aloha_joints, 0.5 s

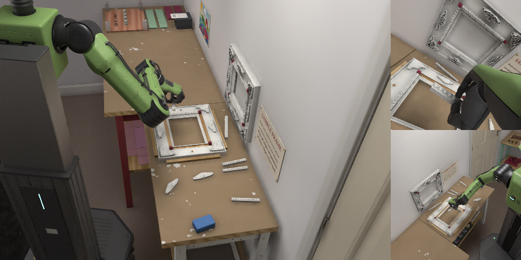R joints -19 43 122 -101 94, 327 -431 173, 0 -6 -100, 19 -98 6, 3, tips 18 34 106, 18 59 108, 6 45 63, -10 43 56. Torso joints 840. Base. Camera -1027 -632 1171, 76 6 -64, 10 -99 3
[-0.325, 0.753, 2.126, -1.764, 1.645, 0.03, 0.018, 0.034, 0.106, 0.018, 0.059, 0.108, 0.006, 0.045, 0.063, -0.010, 0.043, 0.056, 0.840, 0.000, 0.000, 0.000]

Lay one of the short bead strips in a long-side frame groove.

[-0.326, 0.746, 2.099, -1.735, 1.644, 0.00, 0.019, 0.040, 0.103, 0.019, 0.053, 0.105, 0.007, 0.044, 0.063, -0.010, 0.043, 0.055, 0.840, -0.004, 0.000, 0.114]
